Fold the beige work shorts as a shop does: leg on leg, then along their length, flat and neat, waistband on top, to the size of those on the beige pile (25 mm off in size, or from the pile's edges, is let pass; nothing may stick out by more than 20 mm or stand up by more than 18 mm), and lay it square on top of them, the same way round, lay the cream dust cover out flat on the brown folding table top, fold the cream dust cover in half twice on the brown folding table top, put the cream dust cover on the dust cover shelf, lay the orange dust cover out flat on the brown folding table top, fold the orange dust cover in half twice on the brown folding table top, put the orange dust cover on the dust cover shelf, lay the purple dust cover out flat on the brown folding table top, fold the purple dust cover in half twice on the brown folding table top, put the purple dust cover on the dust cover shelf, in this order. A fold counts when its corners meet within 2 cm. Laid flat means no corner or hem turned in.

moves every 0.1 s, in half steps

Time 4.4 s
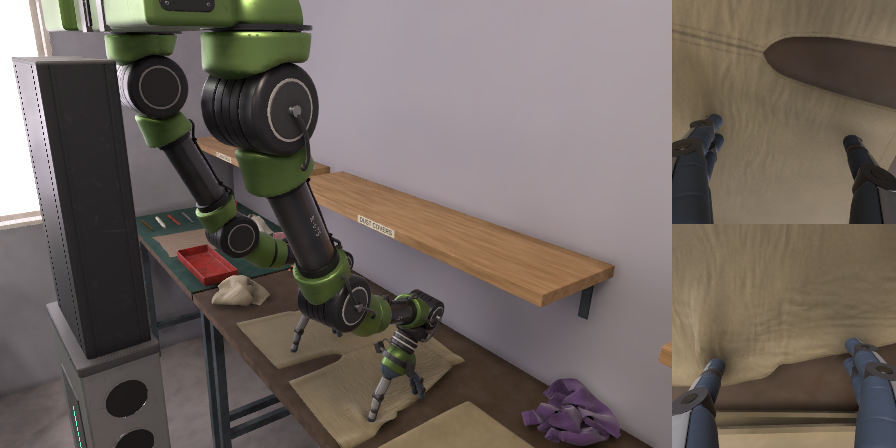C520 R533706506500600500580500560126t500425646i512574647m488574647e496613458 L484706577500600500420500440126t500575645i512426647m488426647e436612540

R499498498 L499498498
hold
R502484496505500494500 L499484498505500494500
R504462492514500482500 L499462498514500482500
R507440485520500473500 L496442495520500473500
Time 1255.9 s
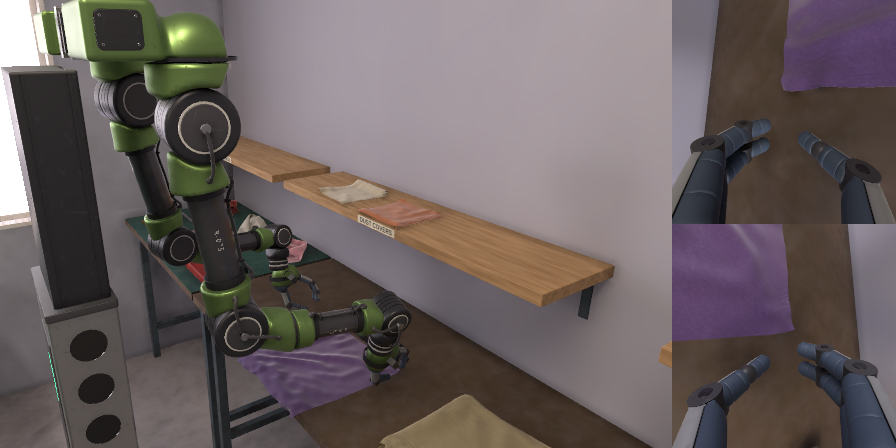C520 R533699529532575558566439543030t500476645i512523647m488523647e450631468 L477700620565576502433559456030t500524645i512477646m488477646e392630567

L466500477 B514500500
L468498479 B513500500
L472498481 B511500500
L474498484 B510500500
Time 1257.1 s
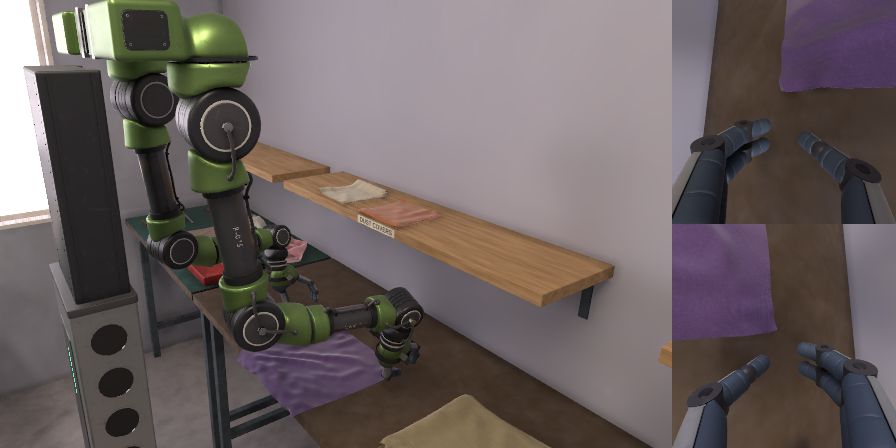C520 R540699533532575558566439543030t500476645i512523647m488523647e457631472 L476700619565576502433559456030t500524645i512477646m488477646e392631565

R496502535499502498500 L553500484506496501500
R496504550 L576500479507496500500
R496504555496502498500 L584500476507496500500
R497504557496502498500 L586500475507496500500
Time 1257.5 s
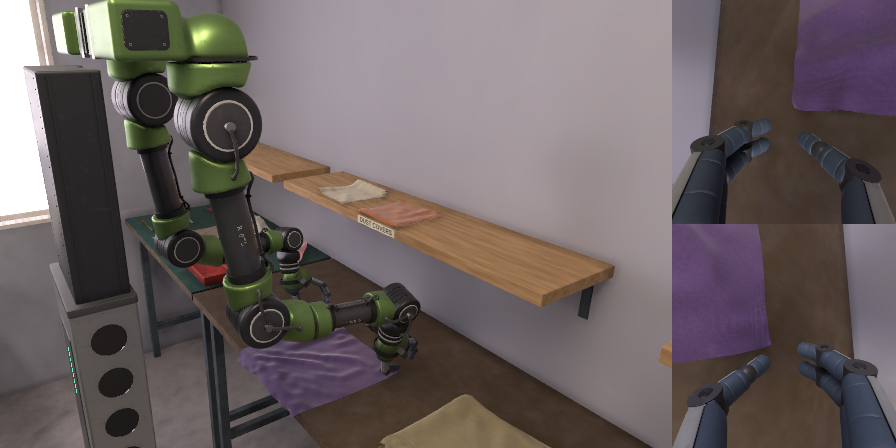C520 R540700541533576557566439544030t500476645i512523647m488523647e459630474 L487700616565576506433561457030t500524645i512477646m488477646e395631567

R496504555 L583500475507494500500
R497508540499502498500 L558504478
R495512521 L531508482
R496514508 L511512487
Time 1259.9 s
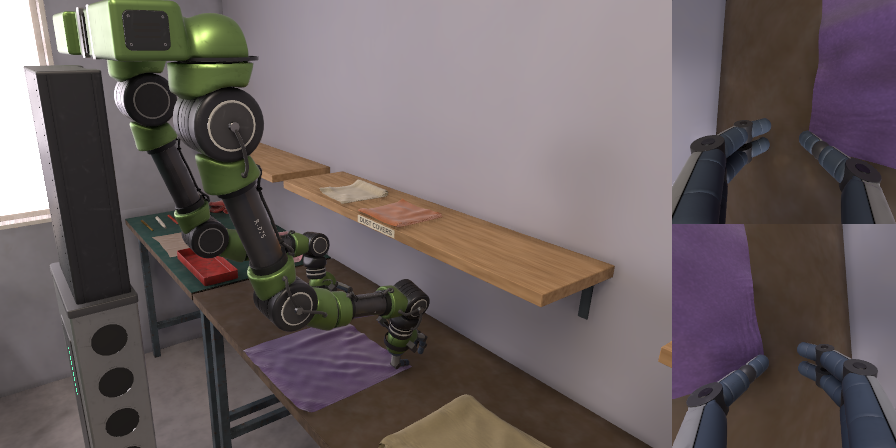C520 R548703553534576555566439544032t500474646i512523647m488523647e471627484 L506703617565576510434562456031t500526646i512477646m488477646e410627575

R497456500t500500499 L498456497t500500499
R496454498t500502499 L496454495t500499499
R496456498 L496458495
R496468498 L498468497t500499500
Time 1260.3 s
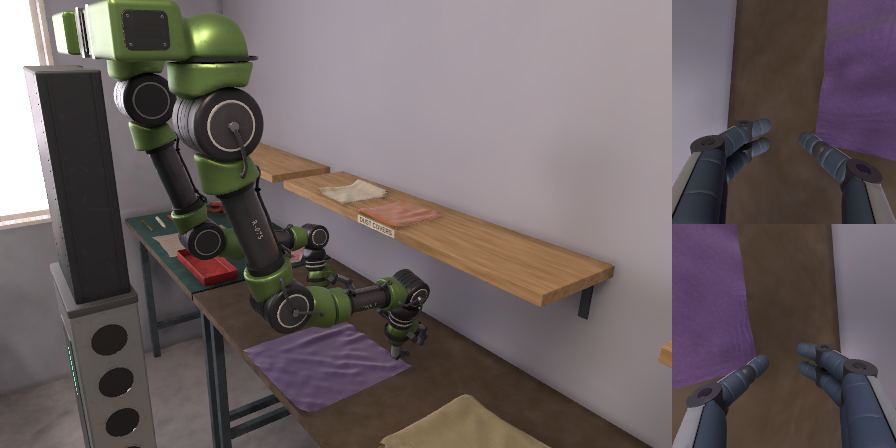C520 R548697553534576555566439543030t500476645i512523647m488523647e470627483 L506696616565576510434562457031t500525645i512477646m488477646e409628574

hold
hold
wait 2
R499498498
hold
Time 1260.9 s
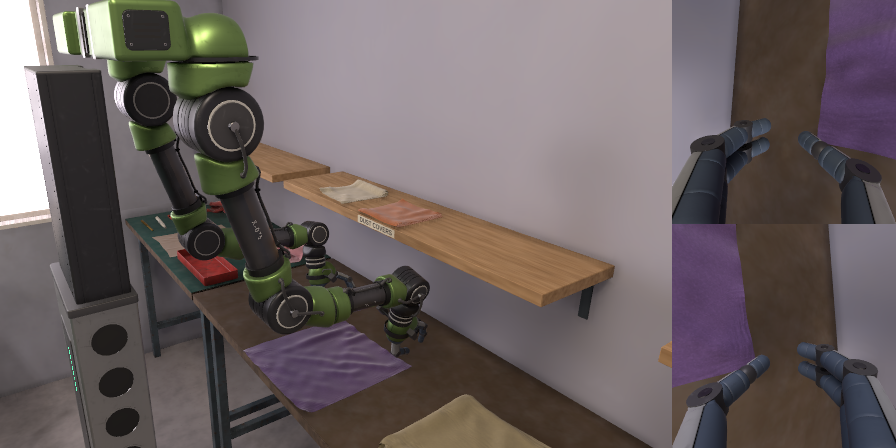C520 R548695553534576555566439543030t500476645i512523647m488523647e469628482 L506695616565576510434562457030t500524645i512477646m488477646e408628573

hold
R499498498
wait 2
R476492495499516506500t500492500i500509500m500509500 L498496487494488502500t500508500i500491500m500491500
R454488491498530511500t500488500i500513500m500513500 L498494474490474503500t500512500i500487500m500487500
R436484487497542517500t500489500 L499492464486464505500
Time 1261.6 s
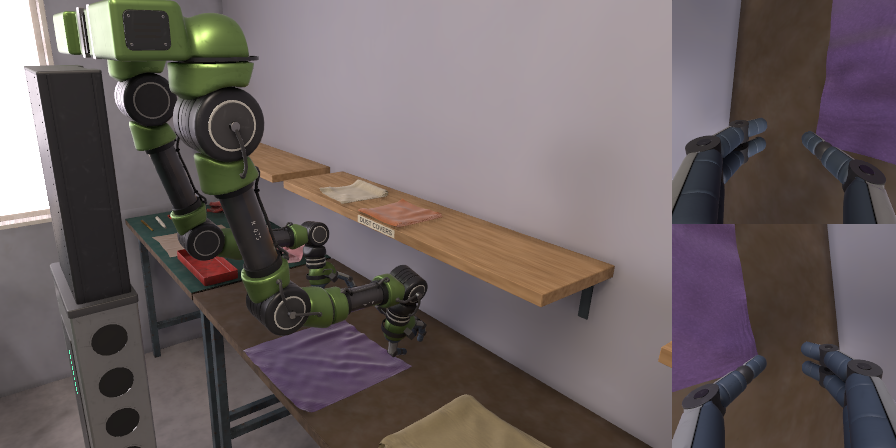C520 R545694552536577553570440539043t500470645i512529647m488529647e467628481 L506695615564576511436560452043t500531646i512471647m488471647e408628573

R427484484496546518500 L499490461484460505500t500506500
R425484485497548520500 L498492460482458506500
R425484485497550520500 L499492461482458506500
R428484486497550520500 L501492460482458506500
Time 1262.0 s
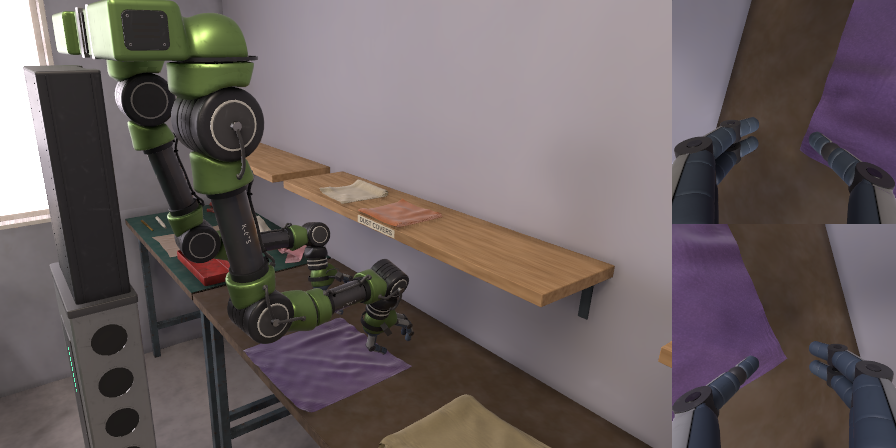C520 R534692550540582542583449521055t500464645i512535647m488535647e459630477 L505694609558579518448553434055t500536646i512465647m488465646e406629571

R428484486497550520500 L502492462482458506500
R428482486497548520500 L501490460482458503500
R425484485497548520500 L499490461482458503500
R425484485497548520500 L499492461482458506500
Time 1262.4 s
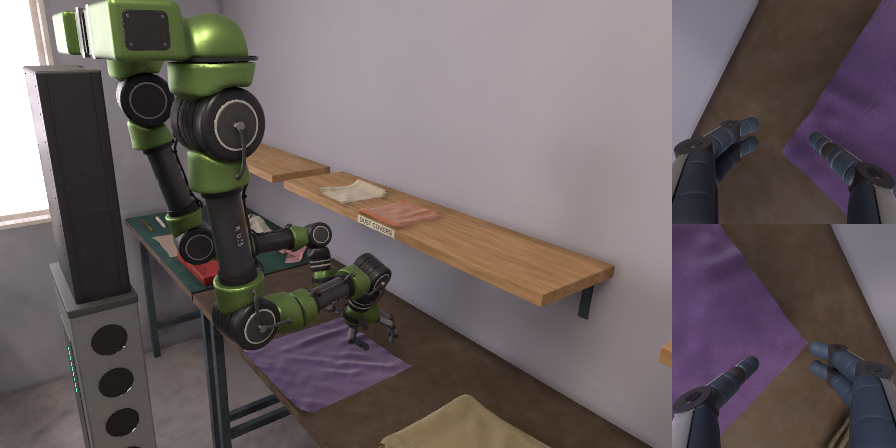C520 R523690547541587529591458498055t500464645i512536647m488535647e453631473 L506693603551583523463545419055t500536646i512465647m488464646e405629569

R425484485497548520500 L501492460481458504500
R422488488500546520500 L505492462481458501500
R420492489504544519500 L509492464480458500500
R417494491506542518500 L514492465480458497500
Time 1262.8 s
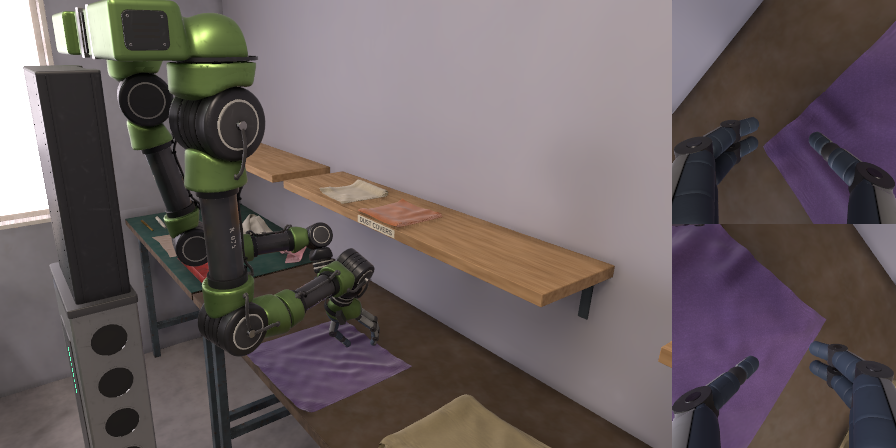C520 R511688545538591518591467475055t500464645i512536647m488535647e447631468 L506692598544586525483536408055t500536646i512465647m488464646e405629567

R417494491507540520500 L517492465480458497500
R417492491509540519500 L517494465479458495500
R418492493509540519500 L517494465479458495500
R418494493509540519500 L515494467479458495500
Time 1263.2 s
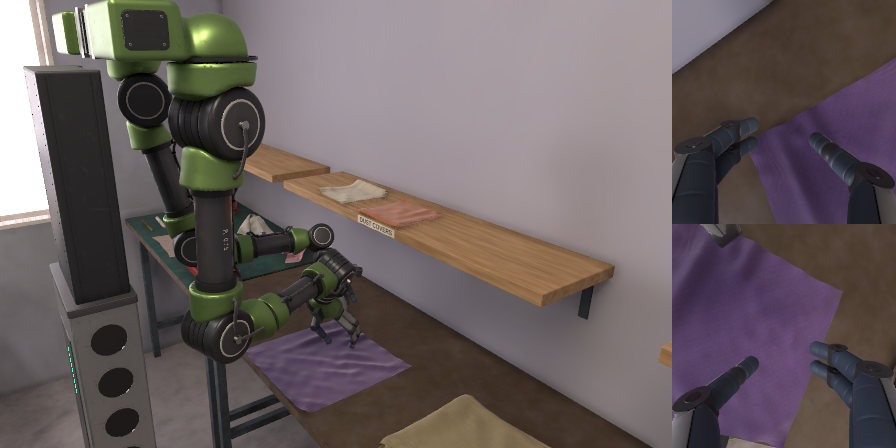C520 R498687544532594514586478454055t500464645i512536647m488535647e442631461 L509691593539588526505526403055t500536646i512465647m488464646e405629566

R418494493509540519500 L516494464479458495500
R417494491509540519500 L514494465479458495500
R417492491507540517500 L515494467479458495500
R417494491506538518500 L515494467479460495500
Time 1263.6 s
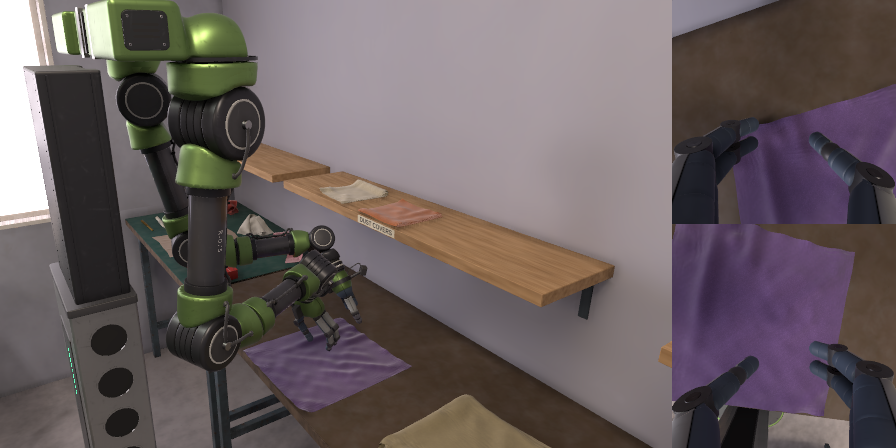C520 R485686543526596511575488435055t500464645i512536647m488535647e438630453 L511690587535590524528515405055t500536646i512465647m488464646e404629565

R417494491507538520500 L515494467479460495500
R417494491509540519500 L514494465479458495500
R421494490507538517500 L514494468480460497500
R443494492507528513500 L510496476485470496500
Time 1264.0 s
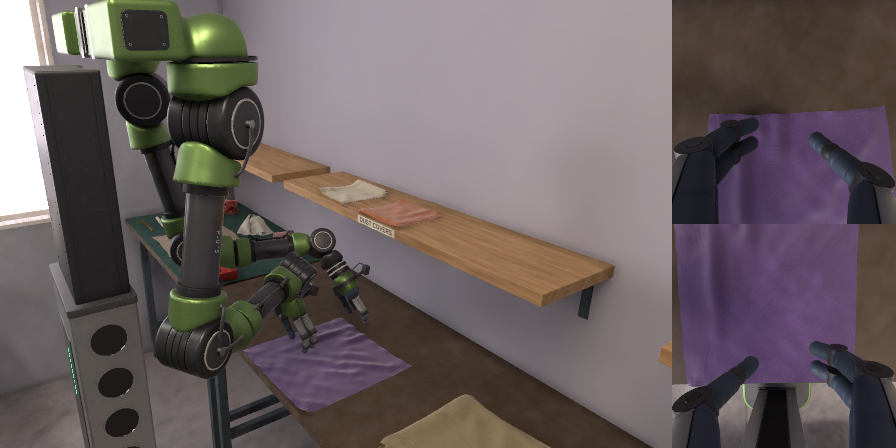C520 R473685542519598510560497420055t500464645i512536647m488535647e436628444 L514689582532592522549504413055t500536646i512465647m488464646e404630564

hold
hold
L499498498
hold
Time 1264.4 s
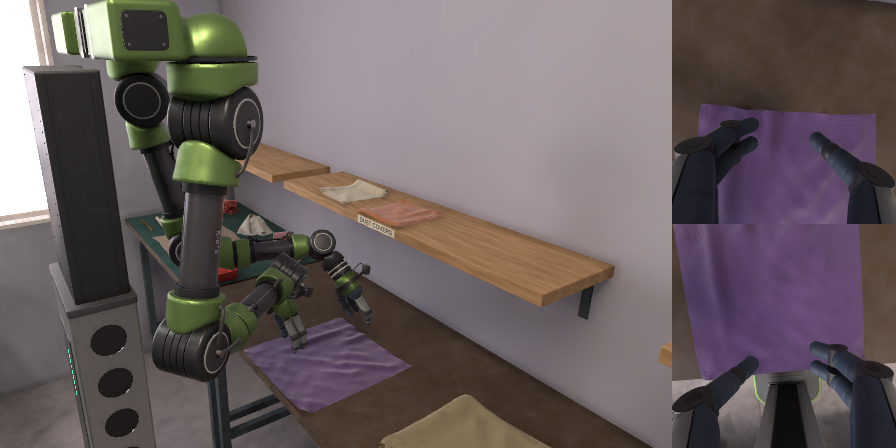C520 R469685541516598511555500416055t500464645i512536647m488535647e436627441 L515689580531593520555500417055t500536646i512465647m488464646e404630564

R497500500
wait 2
R497500500
R497502500 L498498501
hold
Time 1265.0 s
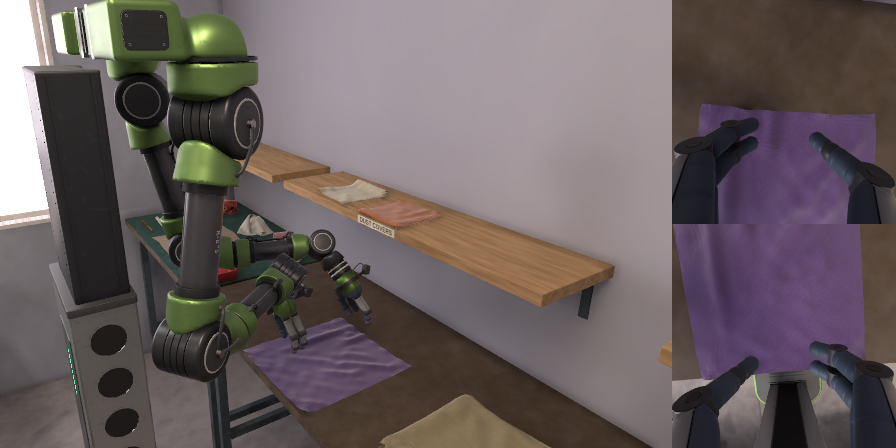C520 R469685541516598511555500416055t500464645i512536647m488535647e436627441 L515689580531593520555500417055t500536646i512465647m488464646e403630564

hold
hold
R482532496497500500500 L506524495499500508500
R465568493495500496500 L514550492496500518500
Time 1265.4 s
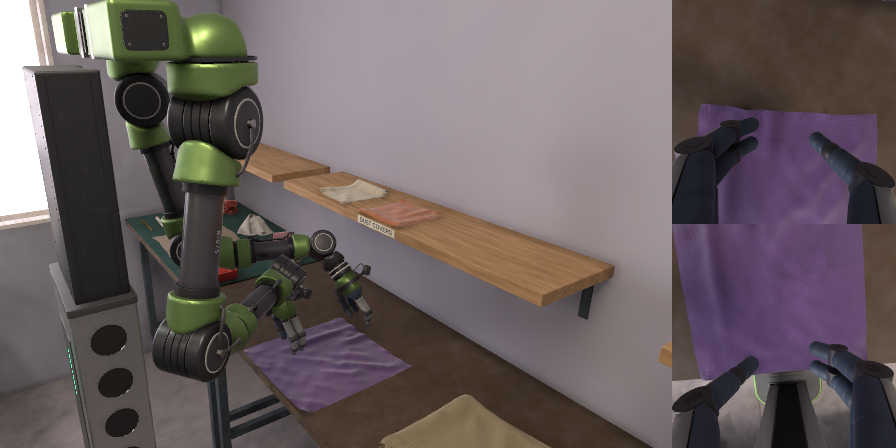C520 R467688541516598510555499416055t500464645i512536647m488535647e437627441 L515691580530593520555500417055t500536646i512465647m488464646e404630564

R453596490494500495500 L520572490494500526500
R451602491494500495500 L523576491493500527500
R464584491 L517566493
R476562495 L508552494
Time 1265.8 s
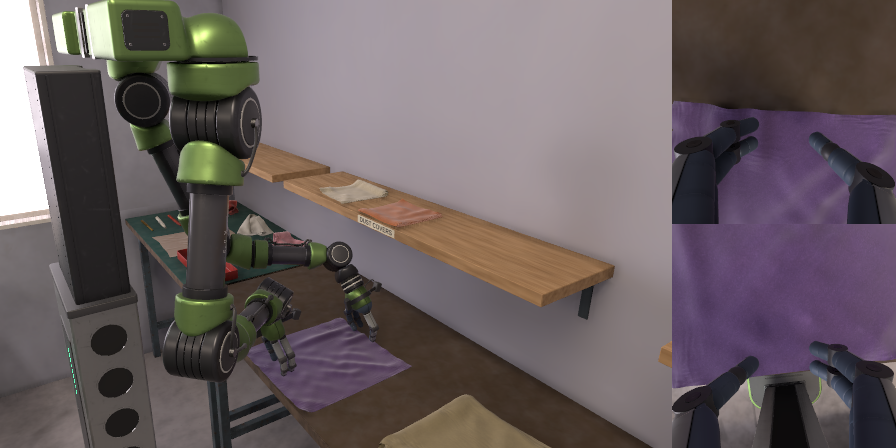C520 R461702540519598506555495416055t500464645i512536647m488535647e441627440 L518702579517597517555505417055t500536646i512465647m488464646e416626566

R488544497 L500540497498500504500
R493534497 L499532498
R501522502 L502522503
R506512505 L506512505
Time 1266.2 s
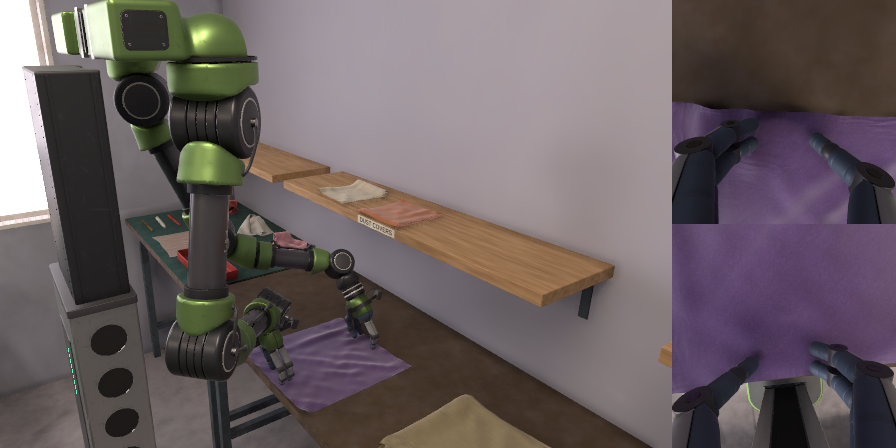C520 R460708540519598507555495416055t500464645i512536647m488535647e441627441 L518707579516597516555505416055t500536646i512465647m488464646e419625567

R511504509 L511504509
R513504511 L513502511
R514502509 L513502511
R514502509 L513502511
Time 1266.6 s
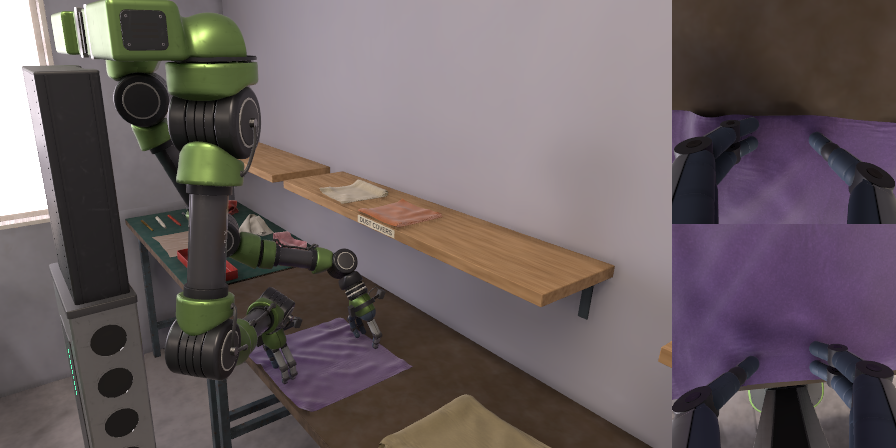C520 R462708541518598507555496416055t500464645i512536647m488535647e441628443 L521708580516597516555505416054t500536645i512465647m488464646e422624568

R514502509 L514502509t500501500
R514500509t500499501 L514498509
R510486507 L510484507
R505470504t500498501 L504468505
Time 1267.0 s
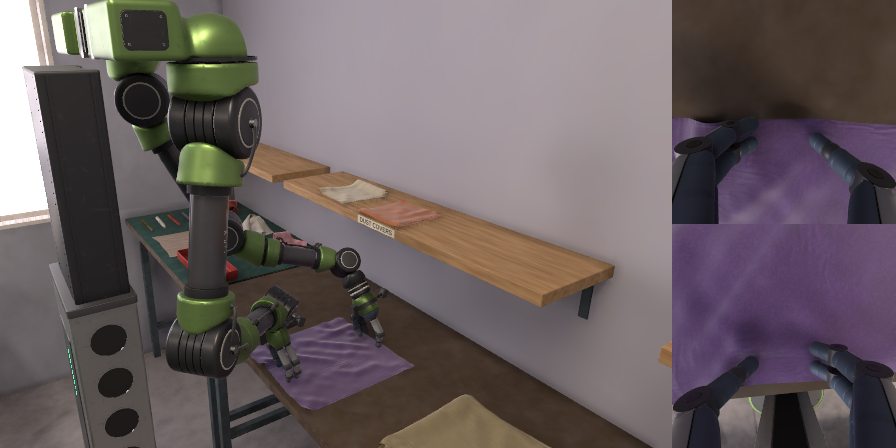C520 R464707543518598507555496416056t500463646i512536647m488535647e441628444 L523707582516597516555505416055t500537645i512465647m488464646e425623569

R501456502t500499500 L500454500
R496448498 L496448498
R496446498t500501499 L495446496
R495450496 L496448498
